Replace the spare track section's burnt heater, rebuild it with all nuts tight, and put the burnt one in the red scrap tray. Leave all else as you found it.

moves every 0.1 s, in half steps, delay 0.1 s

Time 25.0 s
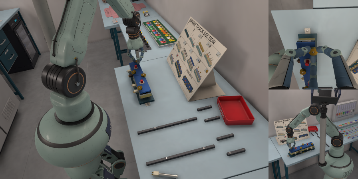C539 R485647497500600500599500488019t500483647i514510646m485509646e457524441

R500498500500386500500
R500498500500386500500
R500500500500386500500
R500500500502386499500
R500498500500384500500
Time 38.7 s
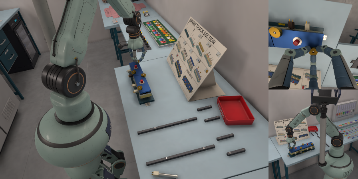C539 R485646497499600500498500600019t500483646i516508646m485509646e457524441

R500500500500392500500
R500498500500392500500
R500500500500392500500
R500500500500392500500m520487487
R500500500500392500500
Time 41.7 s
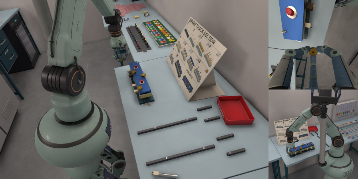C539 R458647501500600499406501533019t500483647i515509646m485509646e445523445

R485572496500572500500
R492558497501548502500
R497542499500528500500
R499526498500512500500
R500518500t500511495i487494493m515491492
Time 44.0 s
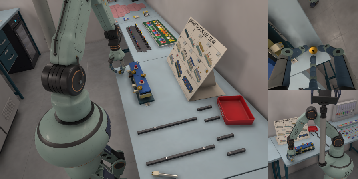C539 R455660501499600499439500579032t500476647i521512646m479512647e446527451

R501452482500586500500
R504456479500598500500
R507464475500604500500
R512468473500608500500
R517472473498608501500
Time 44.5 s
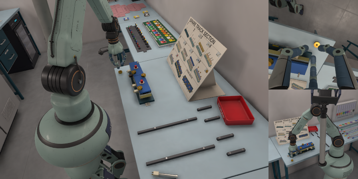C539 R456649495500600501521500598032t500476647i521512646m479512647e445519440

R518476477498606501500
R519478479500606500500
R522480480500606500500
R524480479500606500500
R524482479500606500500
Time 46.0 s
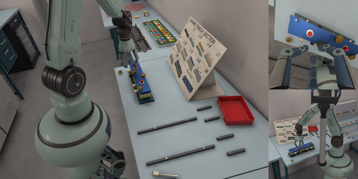C539 R477638473500600500493500400032t500476647i521512646m479512647e449512422

R518506481500540500500
hold
R502500499499502498500
hold
hold
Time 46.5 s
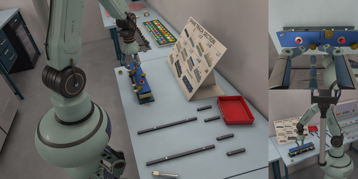C539 R480639470501600500469500405032t500476647i521512646m479512647e450512422

hold
hold
hold
R498520501
R496540502
R496540502499498503500
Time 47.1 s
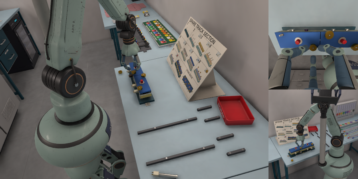C539 R480644470501600500469500405032t500476647i521512646m479512647e452513424

R497530499
R499516498
hold
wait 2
Rt500505500i497498501m504498500
R500500500500498500500
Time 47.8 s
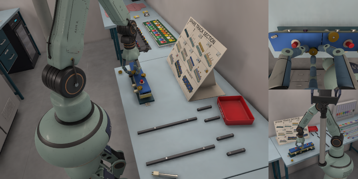C539 R479648470500600500470500405031t500476647i521512646m480512647e454515427

R500500500500496500500t500505500i496498500m504497500
R500500500500494500500t500505500i495497500m504497500
R500500500500486500500t500501500i495497500m502499500
R500500500500476500500t500502499i499499499m502499499
R500502500502458499500t500508496i492495495m509495495
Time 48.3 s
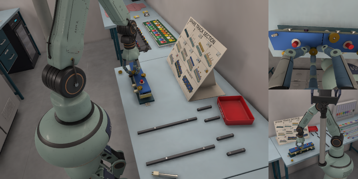C539 R479648470500600500478500402022t500481647i516510648m483509647e454515427

R500502500502440499500t500513494i487491492m515492492
R500500500500416500500i487490492m515492492
R500498500500398500500
R501498502500392500500t500513494i487489492m515492492
R501498502500390500500t500514493i485488491m516490491
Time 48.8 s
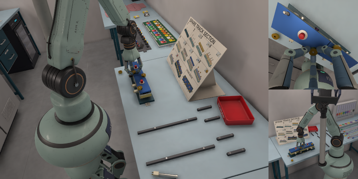C539 R479648470500600500550500414019t500483646i515510646m485509646e454515427

R500498500500390500500t500516492i483487489m518489489
R500498500500388500500i482486489m519488489
R500498500500388500500
R500498500500388500500i483486489
R500498500500390500500
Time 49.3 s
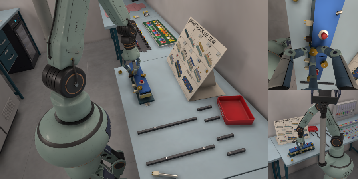C539 R480648470500600500600500501019t500483646i514510646m485509646e454515427

R500498500501390502500
R500498500501388502500
R500498500500390500500
R500498500500390500500
R500498500500390500500
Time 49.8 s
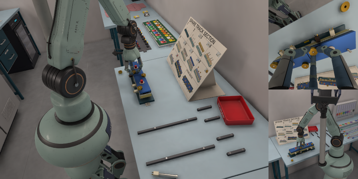C539 R480648470500600500549500587019t500483646i514510646m485509646e454515427

R500498500500390500500
R500498500500390500500i484485489
R500498500500388500500
R500498500500388500500
R500498500500390500500
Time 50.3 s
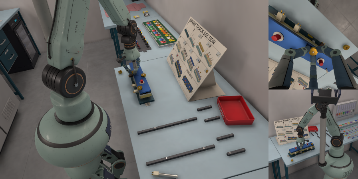C539 R480648470500600500449500586019t500483646i515509646m486509646e454515427

R499498498500388500500
R499498498500388500500
R500498500500390500500
R500498500500390500500
R502498499500390500500
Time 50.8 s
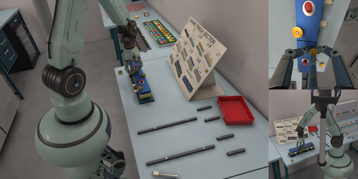C539 R479648470500600499400500497019t500483646i515509646m486509646e454515427

R502498499500390500500
R500498500500396500500
R502498499500436500500
R502498499500476500500
Ri484485488m518487488
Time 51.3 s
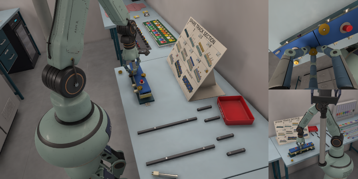C539 R479648470500600499433500426019t500483646i515509646m485509646e454515427

hold
R500498500500502500500t500513494i487489492m514490492
R500498500500514500500t500504498i496496498m505497498
R503498501500532500500t500499500i501501500m499501500
R502500499500566500500t500497500i503502500m497501500
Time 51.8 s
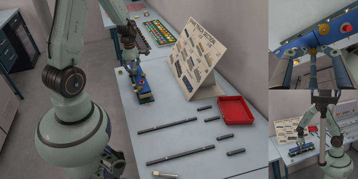C539 R479647470500600499425500434021t500482647i516510647m485510647e454515427

R500500500500598500500t500496500i503502500m496501500
R500500500500612500500
R500500500500616500500
R500500500500616500500t500499500
R500500500500618500500i501500500
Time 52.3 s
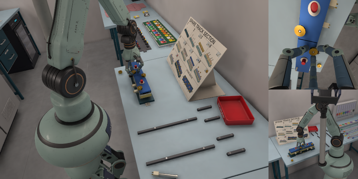C539 R480647470500600500405500530029t500478647i519512647m481511647e454515427

R500500500500616500500
R500500500500616500500
R500500500500616500500
R500500500500616500500
R500500500500616500500m499500500
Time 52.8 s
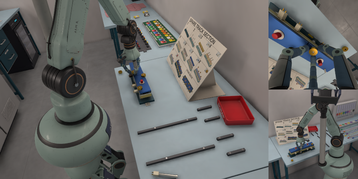C539 R480647470500600500483500599029t500477647i520511647m481511647e454515427

R500500500500616500500
R500500500500614500500
R500500500500614500500
R499500498500614500500
R499500498500616500500
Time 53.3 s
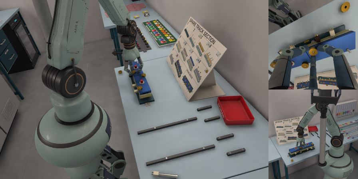C539 R479647470500600500580500560030t500477647i520511647m480511647e453515427

R500500500500618500500
R500500500500616500500
R500500500500614500500
R500500500500614500500
R500500500500616500500
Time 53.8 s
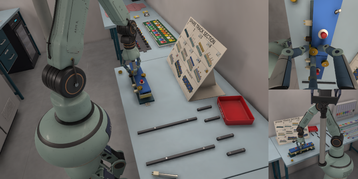C539 R479647470500600500589500455030t500477647i520511647m480511647e453515427

R500500500500616500500
R500500500500616500500
R500500500500616500500
R500500500499616498500
R498500501499608498500
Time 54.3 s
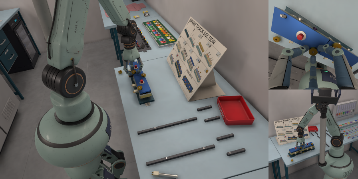C539 R479647470500600500501500400030t500477647i520511647m480511647e453515427

R498500501500566500500
R500500500500524500500
hold
hold
R500500500500498500500t500505500i495497500m505497500
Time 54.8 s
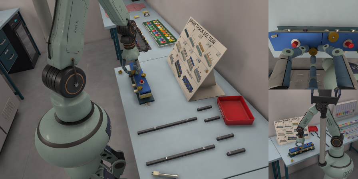C539 R479647470500600500471500404030t500477647i520511647m480511647e453515427

R500500500500496500500
R500500500500494500500t500505500m505497500
R500500500500488500500t500500499m505497500
R500500500500472500500t500504498i495497498m505498498
R500500500500452500500t500510495i488492493m512494493
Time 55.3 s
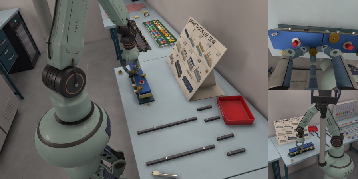C539 R479647470500600500483500402022t500480647i516510647m484508648e453515427

R500500500500422500500t500513495i485490491m516493491
R500500500500400500500
R500498500500390500500t500512495i484489491
R500498500500386500500t500513494i483488489m518492490
R500498500501386502500t500515493i481487488m520491488
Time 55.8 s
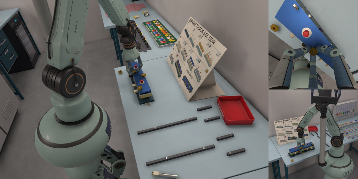C539 R479648470501600500567500426019t500483646i515510647m485507646e453515427

R500498500501386502500i480486487m521491488
R500498500500386500500
R500498500500386500500i480485487
R498498501500386500500
R498498501500386500500
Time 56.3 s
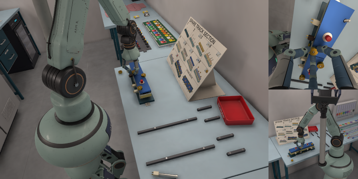C539 R479647470500600500597500525019t500483646i515510647m485508646e453515427

R498498501500386500500
R498498501500386500500
R498498501500386500500m522492487
R498498501500386500500
R498498501500388500500
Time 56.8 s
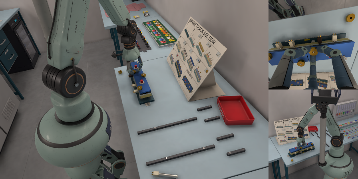C539 R480647470500600500524499597019t500483646i515510647m485508646e453515426

R496498500498386501500
R496498500498388501500
R497498499500388500500
R497498499500386500500
R497498497500388500500i481485487m522493487
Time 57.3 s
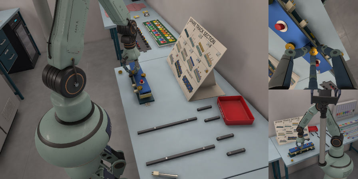C539 R480647470500600500425500567019t500483646i515510647m485508646e453515427

R497498497500388500500
R497498497498388501500
R497498497498386501500
R498498496500388500500
R498498496500388500500
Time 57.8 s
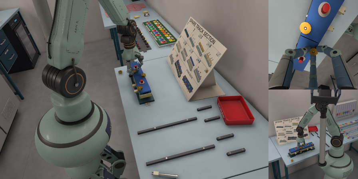C539 R479647470500600500406500466018t500483646i516509647m486508646e453515427

R498498496500396500500
R498498496500434500500
R501498497500476500500
R501498497
hold
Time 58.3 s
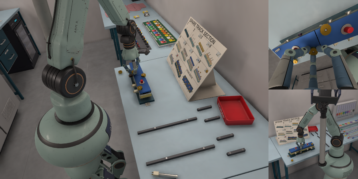C539 R479647470501600500434500425018t500483646i516509647m486508646e453515427

Rt500511495i485489491m516494492
R501498497498514501500t500504499i495496498m506498498
R501498497498532501500t500499500i501500500m499501500
R501498497500568500500t500497500i502502500m497501500
R501500497500602500500t500496499i503502499m497502499
R499500498500614500500
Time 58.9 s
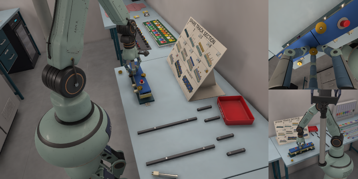C539 R479647470500600500411500454024t500479647i518510647m483510647e453515427

R500500500500616500500i502501500
R500500500500614500500m499500500
R500500500500616500500m499500500
R500500500500618500500
R500500500500616500500m499501500
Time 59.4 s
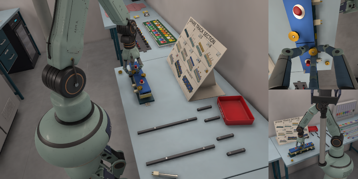C539 R479647470500600500419500558028t500478646i520511647m481511646e453515426

R500500500500616500500
R500500500500616500500t500499501
R500500500500614500500
R500500500500616500500
R500500500500618500500
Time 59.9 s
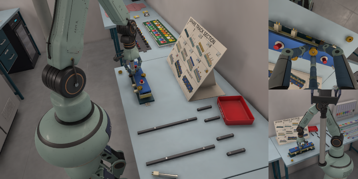C539 R479647470500600500515500599030t500477647i520511647m481511646e453515426

R500500500500616500500
R501500497500614500500
R501500497500614500500
R500500500500616500500
R500500500500618500500
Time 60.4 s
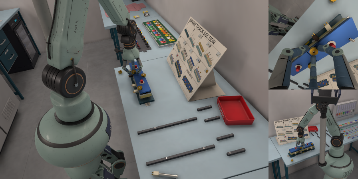C539 R479647470500600500595500531030t500477647i520511647m481511646e453515426

R500500500500616500500
R500500500500616500500
R500500500500618500500
R500500500500616500500
R500500500499616498500
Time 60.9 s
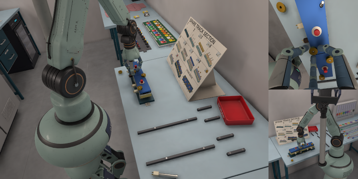C539 R479647470500600500570500429030t500477647i520511647m481511646e453515426

R500500500499614498500
R500500500500616500500
R500500500500608500500
R500500500500566500500
R500500500500524500500
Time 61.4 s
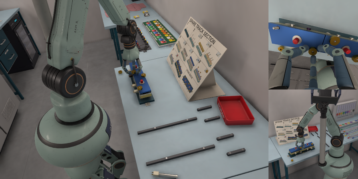C539 R479647470500600500476500403030t500477647i520511647m481511646e453515426

hold
hold
Rt500506500i496498500m503498501
R500500500500498500500
R500500500500494500500t500506500i495498500m504498500
R500500500500488500500t500500499i495497500m505497500
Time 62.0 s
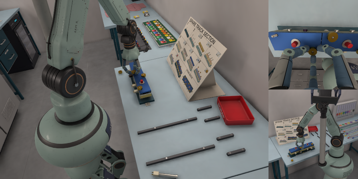C539 R480647470500600500472500404024t500480648i517510647m483510647e453515426

R499500498500472500500i495497500m503498500
R499500498500452500500t500507497i495497497m505497497
R500500500500422500500t500515495i489493493m513494493
R500500500500400500500t500520491i483489488m520490488
R500500500500390500500t500518492m519491489
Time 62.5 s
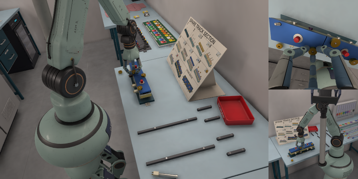C539 R480647470500600500521500402020t500481647i514510647m484508647e453515426

R499498498500386500500t500518491i482486488m520490488
R499498498500388500500m520491488
R499498498500388500500
R499498498500386500500
R499498498500386500500
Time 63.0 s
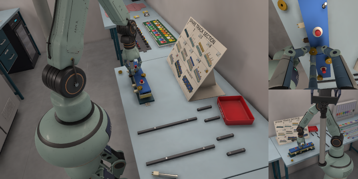C539 R479647470500600500596500471019t500482647i515510646m485508646e453515426

R499498498500388500500
R499498498500388500500
R500498500500386500500i481485487
R500498500498388501500
R499498498498386501500
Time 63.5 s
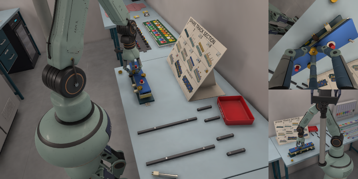C539 R480647470500600500571500571019t500483646i515510647m486508646e453515426

R499498498500388500500
R499498498500388500500
R499498498500386500500t500516492i482484487m520491488
R499498498500386500500
R499498498500386500500
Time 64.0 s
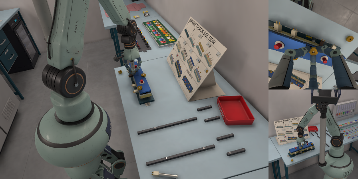C539 R480647470500600500472500596019t500483646i515510646m485509646e453515426

R498498496500386500500
R498498496500388500500
R498498496500388500500i482483487
R498498496500388500500
R498498496500386500500
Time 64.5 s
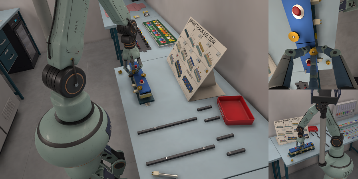C539 R480647470500600500402500520019t500483646i515510646m485509646e453515426

R498498496500388500500
R498498496500388500500
R500498496500394500500
R500498496500434500500
hold
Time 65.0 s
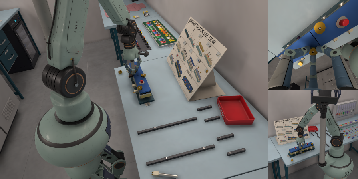C539 R479647470500600500430500429019t500482647i515509646m485509646e453515426

hold
R501498497500500500500
hold
R499500498
hold
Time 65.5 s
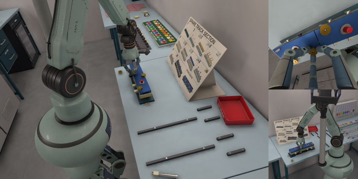C539 R479647470500600500434500425019t500482647i515509646m485508646e453515426

Ri482484486m520492488
hold
R500500500500500500500
hold
hold
hold
